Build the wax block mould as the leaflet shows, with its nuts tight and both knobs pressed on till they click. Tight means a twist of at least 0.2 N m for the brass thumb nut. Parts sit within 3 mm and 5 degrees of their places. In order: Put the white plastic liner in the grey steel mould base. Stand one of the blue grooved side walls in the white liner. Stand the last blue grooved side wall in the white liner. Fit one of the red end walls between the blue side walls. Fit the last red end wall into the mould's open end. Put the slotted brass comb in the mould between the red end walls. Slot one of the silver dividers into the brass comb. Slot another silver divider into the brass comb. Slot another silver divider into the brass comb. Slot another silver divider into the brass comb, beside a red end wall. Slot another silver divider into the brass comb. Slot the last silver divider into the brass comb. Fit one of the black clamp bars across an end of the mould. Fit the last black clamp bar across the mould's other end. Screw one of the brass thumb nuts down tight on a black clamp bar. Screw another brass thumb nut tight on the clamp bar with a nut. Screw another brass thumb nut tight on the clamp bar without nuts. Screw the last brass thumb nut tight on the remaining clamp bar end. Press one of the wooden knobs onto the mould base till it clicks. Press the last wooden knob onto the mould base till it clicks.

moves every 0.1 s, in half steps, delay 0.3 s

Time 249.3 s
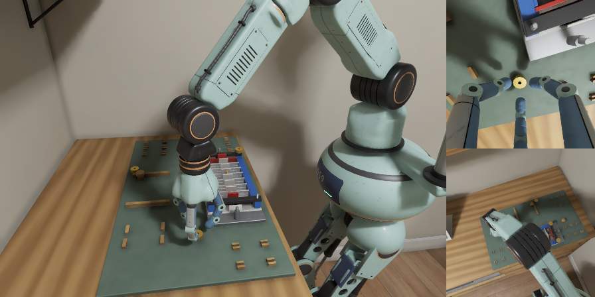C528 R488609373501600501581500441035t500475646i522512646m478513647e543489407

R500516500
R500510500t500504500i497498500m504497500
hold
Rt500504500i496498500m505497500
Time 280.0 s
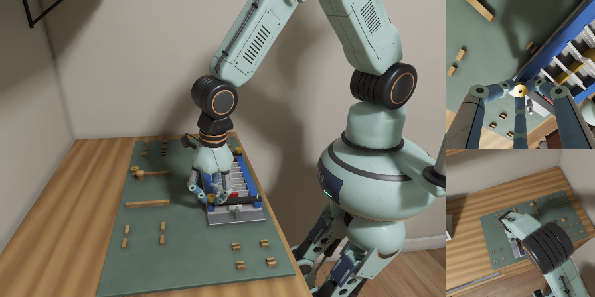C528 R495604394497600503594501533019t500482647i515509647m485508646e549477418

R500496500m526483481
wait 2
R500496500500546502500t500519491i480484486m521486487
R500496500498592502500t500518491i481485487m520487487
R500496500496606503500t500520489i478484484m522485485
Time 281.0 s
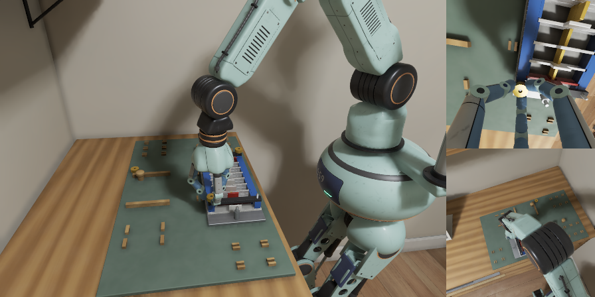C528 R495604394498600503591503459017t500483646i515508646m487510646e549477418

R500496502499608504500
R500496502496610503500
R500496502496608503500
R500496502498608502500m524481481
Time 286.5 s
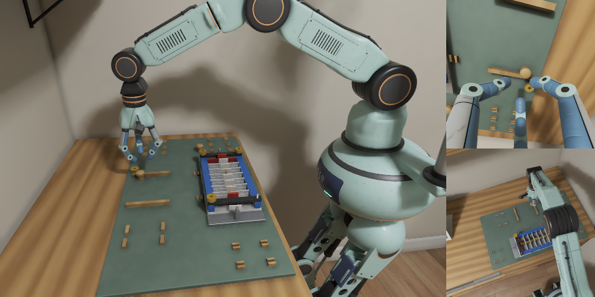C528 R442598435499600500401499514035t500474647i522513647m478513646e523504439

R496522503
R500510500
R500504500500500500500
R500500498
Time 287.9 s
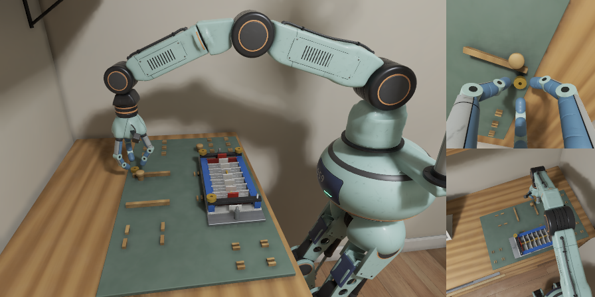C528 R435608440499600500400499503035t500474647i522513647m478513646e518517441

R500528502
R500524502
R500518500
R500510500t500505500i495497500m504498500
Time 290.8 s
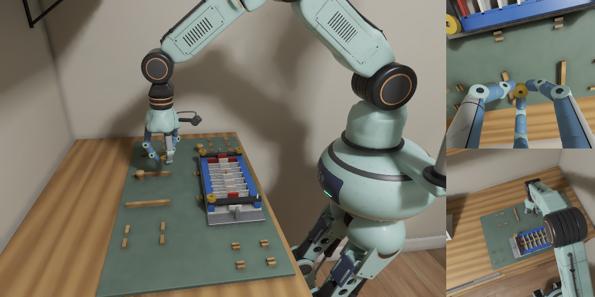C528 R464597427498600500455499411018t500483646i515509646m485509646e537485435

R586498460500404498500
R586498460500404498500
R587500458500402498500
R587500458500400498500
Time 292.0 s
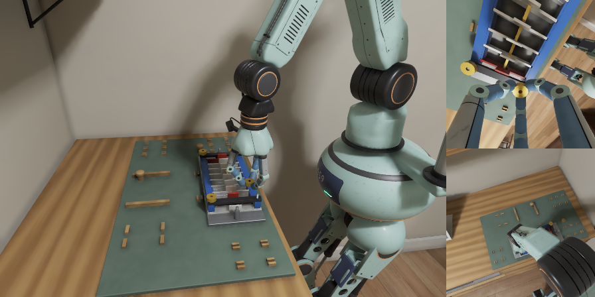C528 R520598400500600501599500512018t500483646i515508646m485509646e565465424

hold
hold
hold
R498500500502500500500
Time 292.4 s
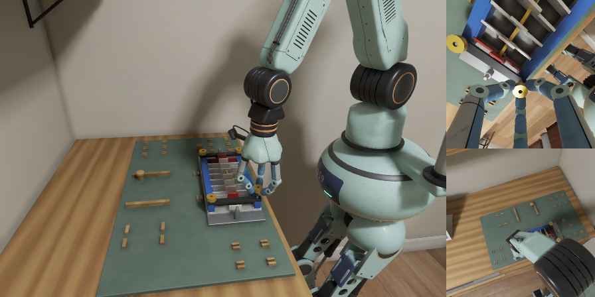C528 R524601398500600500596500527018t500483646i515508646m485508646e565465423

R498502500505500503500
R498506500
R500506500
R500506500
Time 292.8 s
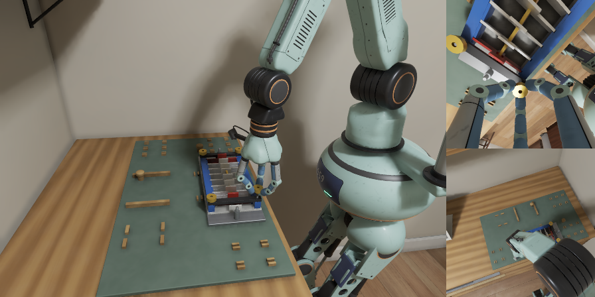C528 R524601398500600501596500527018t500483646i515508646m485508646e565465423

R500506500
R500508500
R500510500
R500508500
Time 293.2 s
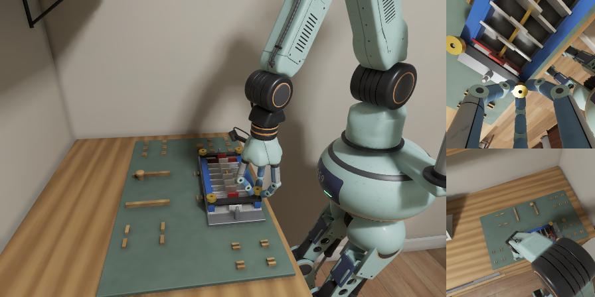C528 R523602398498600502596501527018t500483646i515508646m485508645e564466422

R500504500500500502500t500511495i489491494m511492494
hold
hold
R498500500500548500500
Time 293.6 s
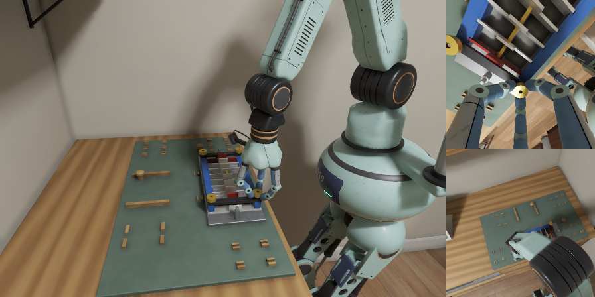C528 R524604398498600502596501527018t500483646i515508646m485509645e563467421

R498500502498596502500
R498500502498614502500
R498500502498616502500
R498500502498616502500
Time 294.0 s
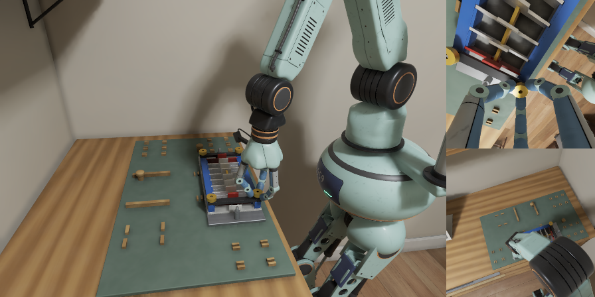C528 R524604398498600502600502492018t500483646i515508646m485509646e563467421

R498500502499616504500
R498500502499618504500
R500500502498616502500i488491493m510489494
R500500502496616503500
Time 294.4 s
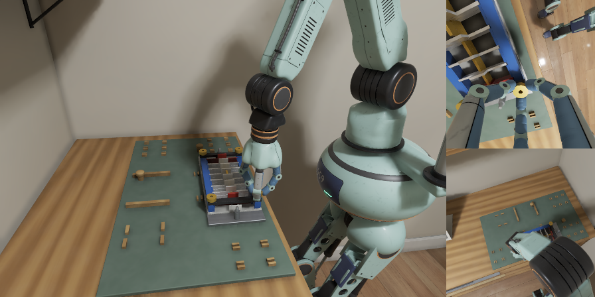C528 R523604398498600502566503425018t500483646i516508646m485510646e563467421

R498500502498618502500
R498500502498616502500
R500500502498616502500
R500500502499616504500
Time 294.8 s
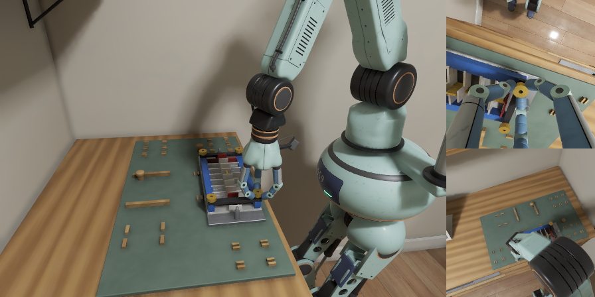C528 R523604398497600502484501401018t500483646i516508646m485509646e563466421

R500500502499618504500i486492493
R500500502498616502500
R500500502496616503500
R500500500499618504500
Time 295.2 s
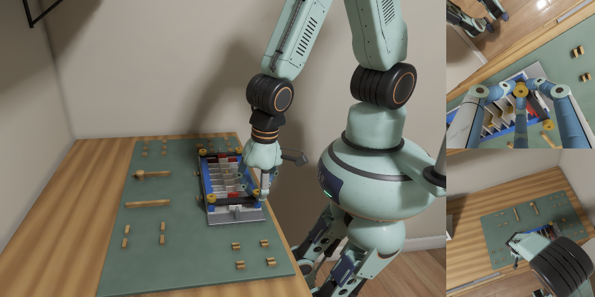C528 R523604398497600503414499449018t500483646i516507646m486509646e563467421

R500500500498618502500
R500500502498614502500
R500500502499616504500
R500500500499616504500i487493494m509490494
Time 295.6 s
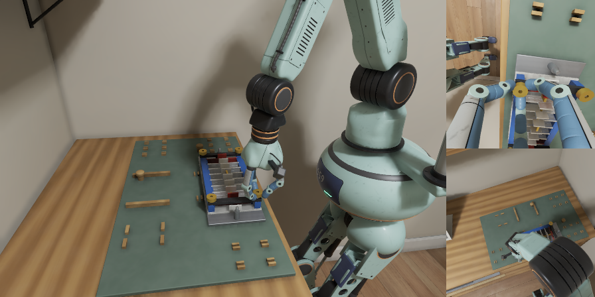C528 R523604398497600503406497534018t500483646i515508646m485509646e563467421

R500500500497616505500
R500500500498616502500
R500500500498616502500t500509496i491494495m508493495
R500500500499616504500t500503499i497498499m503498499
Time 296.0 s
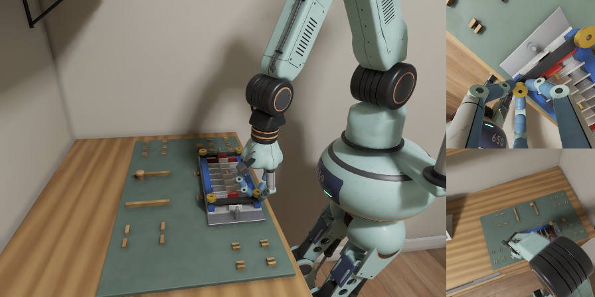C528 R523604398497600503477497597018t500482646i515508646m485508646e563467421

R500500500499606504500t500499500i501500500m499501500
R500500500498566502500t500497500i503501500m498501500
R498500500500522500500t500496500i503502500m497501500
hold
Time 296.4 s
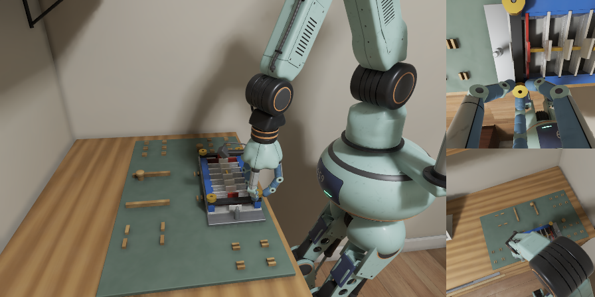C528 R524604398498600503559499581021t500481647i516509647m484509646e563467421

R500500500500500500500t500499500
R500500500500492500500
R500500500500454498500i501501500
R500500500502412498500t500499500m499501500
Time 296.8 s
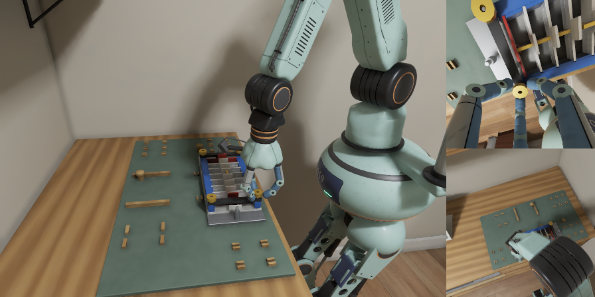C528 R523604398498600503566499575027t500478647i518510647m481510646e563467421

R500500500502392498500
R502500500502390498500
R500500500502390498500
R500500500502388498500
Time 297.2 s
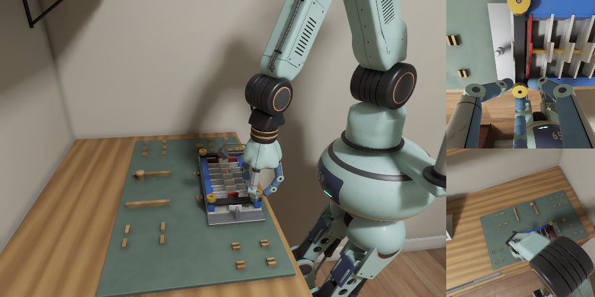C528 R523604398498600503527498596028t500478646i519511647m481511646e563467421

R500500500502388498500
R500500500501388496500
R500500500503388495500
R500500500504390497500
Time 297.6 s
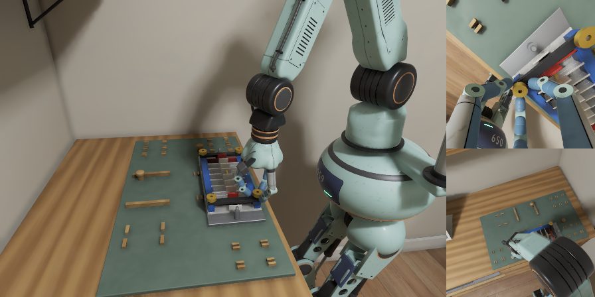C528 R523604398497600502447496584029t500477647i520511647m480511646e563467421

R502500500502388498500
R502500500502390498500
R500500500502390498500
R500500500501390496500
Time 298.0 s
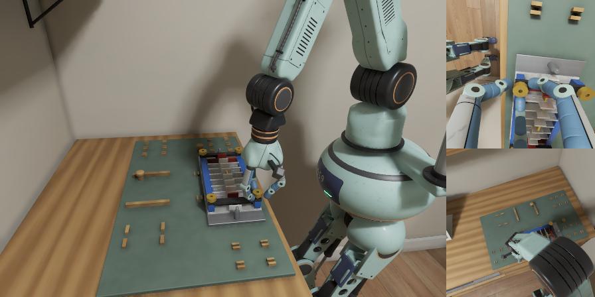C528 R523604398497600503401497516029t500477647i520511647m480511646e563467421

R500500500501390496500
R500500500502388498500
R500500500502388498500
R500500500504388497500
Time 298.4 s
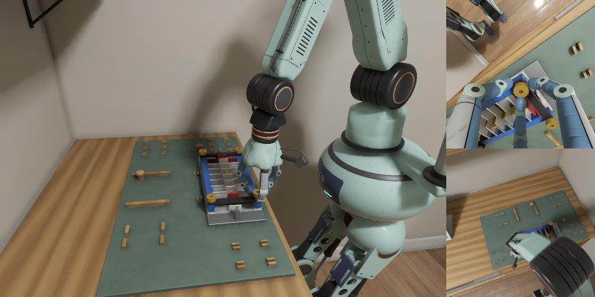C528 R524604398498600502429500429029t500477647i520511647m480511646e563466421

R500502500504390497500
R500500498502390498500
R500500498502390498500
R500500500502388498500
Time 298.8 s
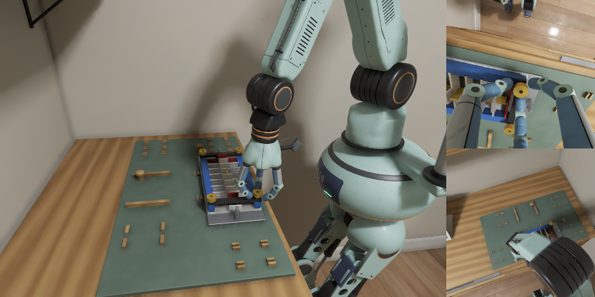C528 R524604398498600502506502400029t500477647i520511647m480511646e563467421

R500500500502388498500
R500500500502390498500
R500500500504388497500
R500500500504390497500t500505500i495497499m504498500
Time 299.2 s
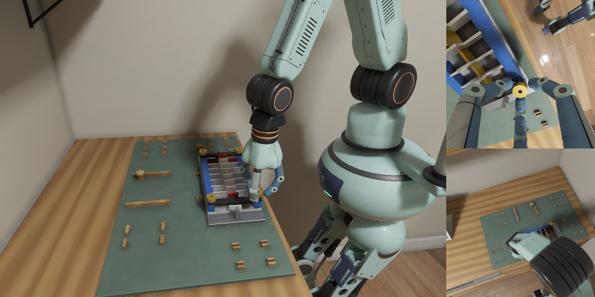C528 R524604398498600502571503430029t500477647i520511647m480511646e563467421

R500500500502390498500
R502500500502398498500t500505500i495497500m504498500
R500500500502434498500t500505500i501500500m504498500
Rt500500499i501500500m504498500
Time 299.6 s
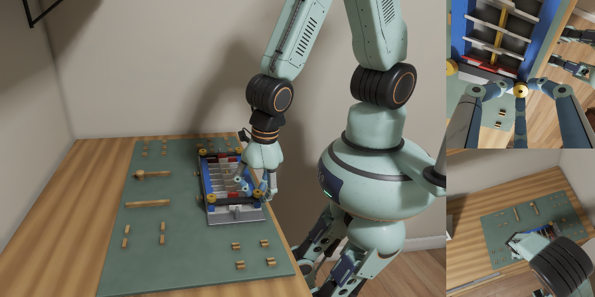C528 R524604398498600502600502507025t500480647i517510647m482510647e563467421

Rt500502499i498498499m501499500
R502500500t500506498i491495497m506496497
R500500500498508500500t500508497i489494495m507496495
R500500500498546502500t500509496i489494495m509495495
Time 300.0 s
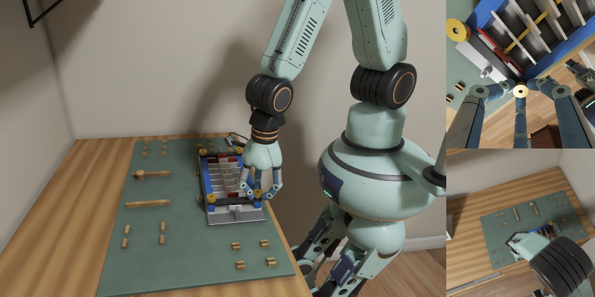C528 R524604398498600503589500545022t500481647i517510647m485509647e563467421

R500500500498588502500t500509496i489493494
R500500500498608502500i488493494m509493495
R500498500498612502500t500510495i487493493m510492494
R502498500498612502500t500511495i486492492m512491493
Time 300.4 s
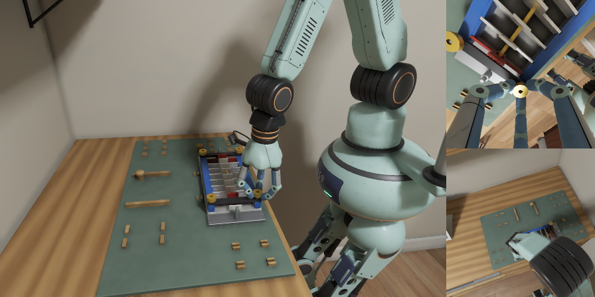C528 R524604398498600502598502522019t500482647i515509647m486509646e563467421

R500500500498610502500t500512495i485492492
R500498500498610502500
R500498500498610502500i486492493
R500500500498610502500
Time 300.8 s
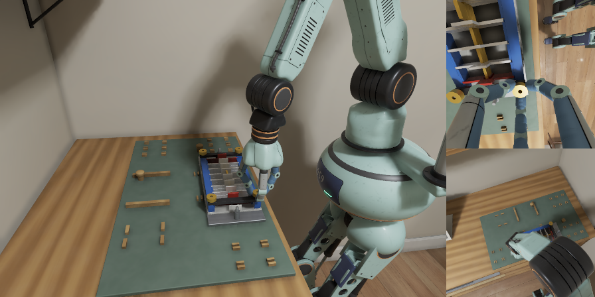C528 R524604398498600502581503442018t500482647i515509646m486509646e563467421

R502498500498610502500
R502498500499610504500
R500498500499612504500
R502498500498610502500
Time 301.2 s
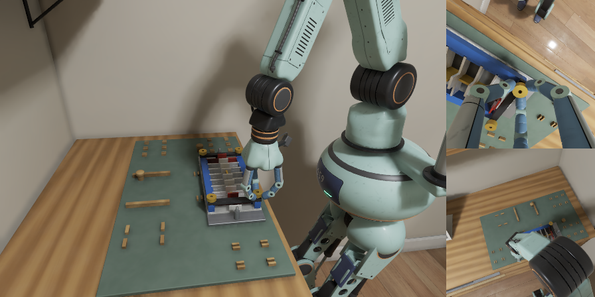C528 R524604398498600502501502400018t500482647i514509646m485509646e563467421

R502498502496612503500
R500498500496610503500
R502498500498612502500
R502498500498612502500
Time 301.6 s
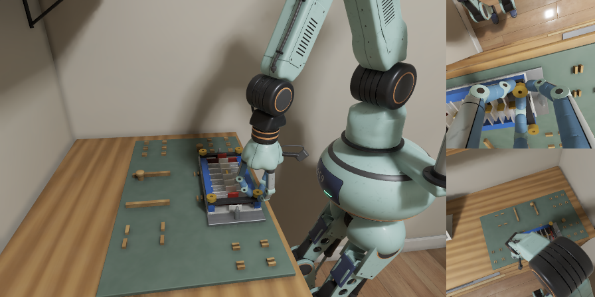C528 R524604398497600502426500433018t500483647i514510646m485509646e563467421

R502498500499612504500t500511495m513490492
R502498500499612504500
R502498500498610502500
R502498500498610502500
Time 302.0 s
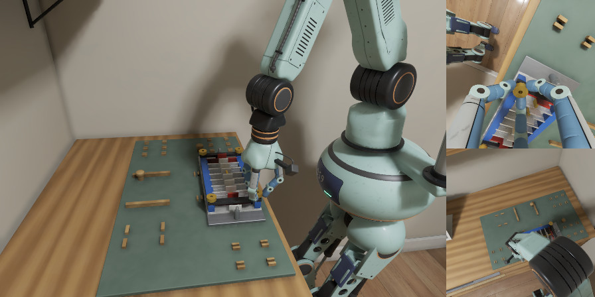C528 R524604398497600503401497511018t500483647i514510647m485509646e563467421

R502498500498610502500
R502498500499610504500
R502498500499612504500
R502498500498612502500
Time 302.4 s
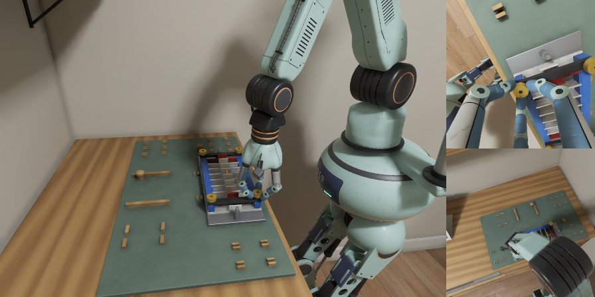C528 R524604398498600503434497575018t500483647i515510647m485509646e563467421

R500498500498610502500t500508496i489493494m509492494
R500498500499610504500t500503499i496498499m503497499
R502498500499602504500t500499500i501501500m499501500
R502498500498564502500t500497500i503502500m497502500
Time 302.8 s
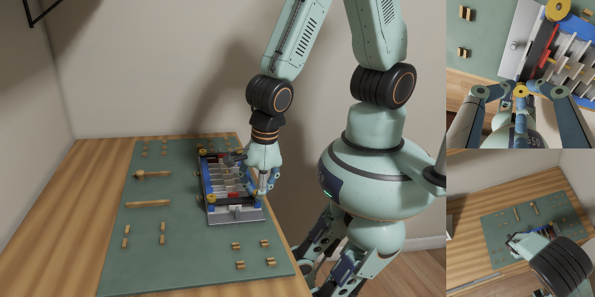C528 R524604398498600503522498597018t500483647i515510647m486509646e563467421

Rt500496500i504503500m495502500
R500500500500504500500i503502500
Rt500498500
Ri501500499
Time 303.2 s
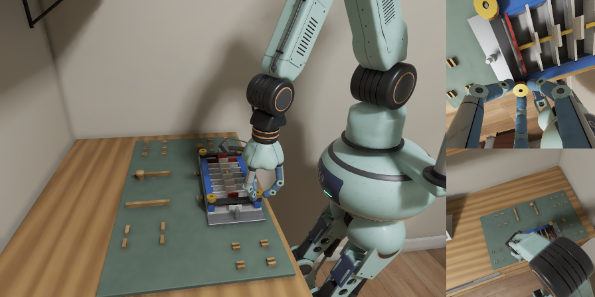C528 R524604398498600502566500575025t500479647i518512647m483511646e563467421

R500500500500492500500
R500500500502452498500i500499500
R500500500502410498500i500499500
R498500500502392498500
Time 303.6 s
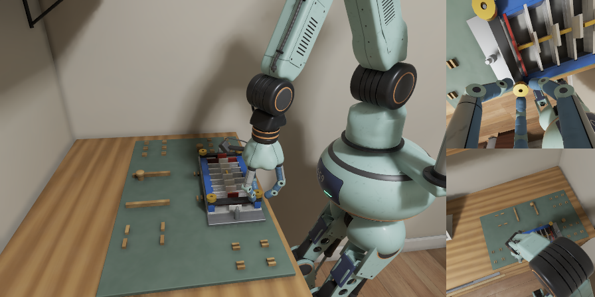C528 R524604398498600502566500575029t500478647i520512647m481512647e563467421

R498500500501392496500
R500500500501390496500
R500500500502390498500
R500500500502388498500
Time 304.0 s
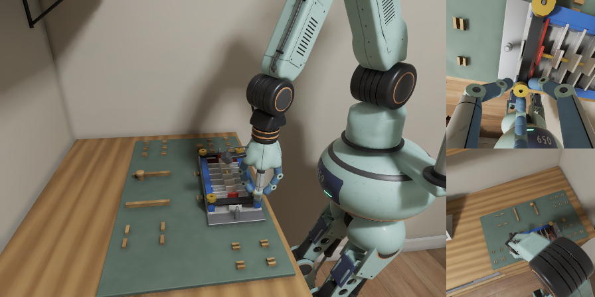C528 R524604398498600503506497600029t500478647i520512647m481512647e563467421

R500500500502388498500
R500500500502388498500
R500500500502390498500
R500502500503390495500
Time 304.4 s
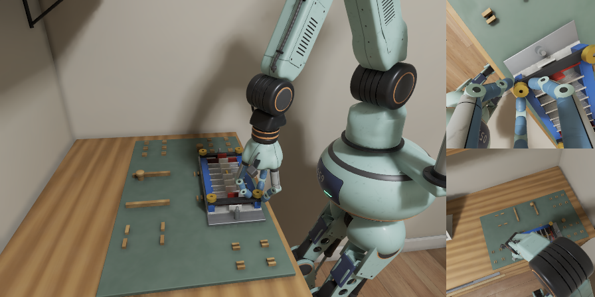C528 R524604398497600503429496570029t500478647i520512647m481512647e563467421

R500502500503390495500
R500500500502390498500
R500500500502390498500
R500500500502390498500
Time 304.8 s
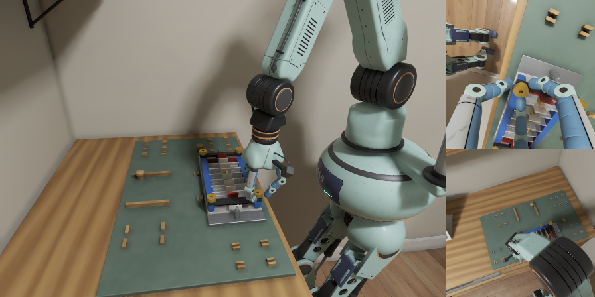C528 R524604398498600503400498494029t500478647i520512647m481512647e563467421

R498500500501390496500
R498500500501388496500
R500500500502388498500
R500500500502390498500
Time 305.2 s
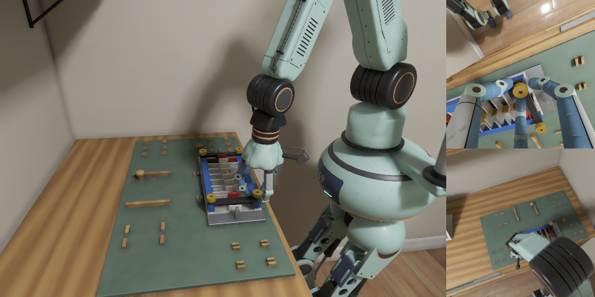C528 R524604398497600502438500422029t500478647i520512647m481512647e563467421

R500500500502390498500
R500500500502390498500
R500500500502388498500
R500500500504388497500
